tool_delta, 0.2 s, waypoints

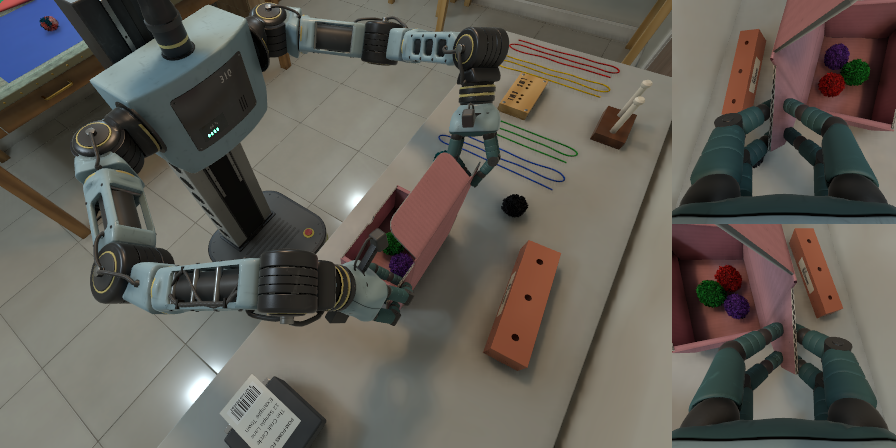R 57 519 174, 62 76 19, 60 -31 -74, 0, tips 19 -7 130, 19 8 131, -19 7 131, -19 -8 131. L 221 519 400, 1 76 -65, -89 30 34, 0, tips 19 6 130, 19 -9 131, -19 -9 131, -19 6 130. Base. Camera 688, -6 86 51, 100 7 0

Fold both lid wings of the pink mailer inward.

R501494498496496514501t500508497i500488494m500485493r500512494 L501505498503495487500t500493497i500511495m500513494r500490495 B500500500
